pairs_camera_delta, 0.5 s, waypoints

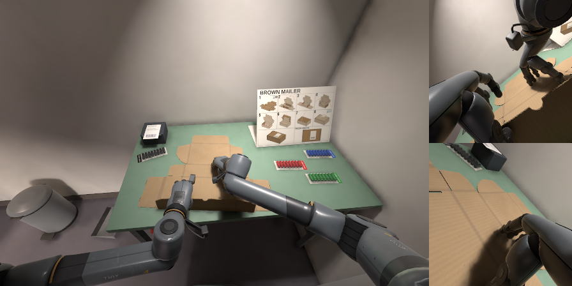R 25 147 760, 0 69 72, -40 -66 63, 96, tips 17 -12 122, 29 106 123, 6 109 124, -18 107 121. L -94 185 625, 1 27 96, -3 96 -27, 36, tips 17 -10 113, 27 -82 114, 6 -44 75, -13 -40 67. Base. Head -1 45. Camera 653, 0 -71 -70

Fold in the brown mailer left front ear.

R: position x=+1 y=+11 z=+11 rotation rx=-1.1 ry=+0.2 rz=+0.0 thumb thumb_x=+2 thumb_y=+3 thumb_z=+1 index index_x=+0 index_y=+0 index_z=+0 middle middle_x=+0 middle_y=+1 middle_z=+1 ring ring_x=+0 ring_y=+0 ring_z=+0 | L: position x=+1 y=-17 z=+33 rotation rx=+2.8 ry=+0.3 rz=-0.3 grip=-1 thumb thumb_x=+1 thumb_y=-1 thumb_z=+0 index index_x=+0 index_y=+0 index_z=+0 middle middle_x=+0 middle_y=+0 middle_z=+0 ring ring_x=+0 ring_y=+0 ring_z=+0 | base forward=+0 left=+0 turn_left=+0.0
